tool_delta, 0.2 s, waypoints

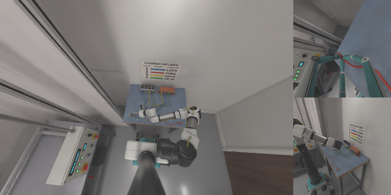R -168 1083 317, -73 67 10, 67 74 -9, 9, tips 0 -14 199, 8 6 200, -8 6 199. Base. Camera 1151, 0 89 45, 100 0 0

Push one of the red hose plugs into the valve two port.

R502499498501501502491t500500500i491499497m510498496
